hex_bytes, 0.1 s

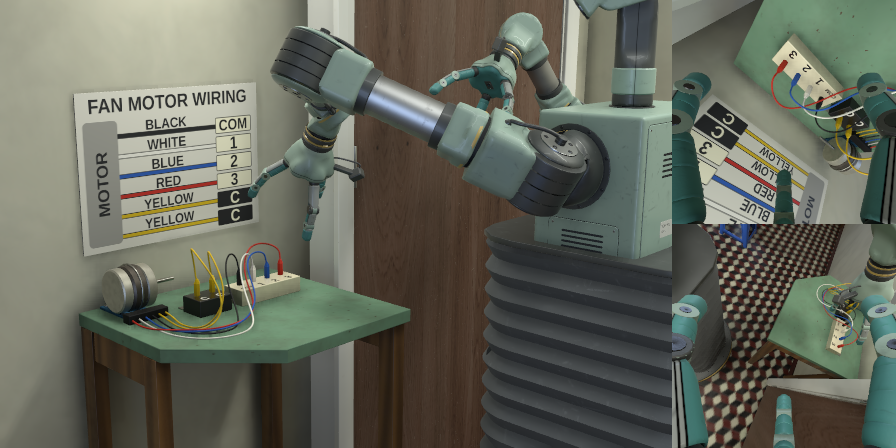R 249 180 1726, -51 63 -59, -73 5 68, 142, tips 0 -82 147, 71 41 147, -71 41 147. L -82 346 1705, -31 85 42, 36 51 -78, 142, tips 0 79 147, 68 -39 147, -69 -40 146. Base. Camera 534, 0 22 98, 100 0 0

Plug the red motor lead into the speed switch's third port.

8008008008008008000008008008008008008008008008007F184B7A58007D57F4000800800800800800800800800800800800800
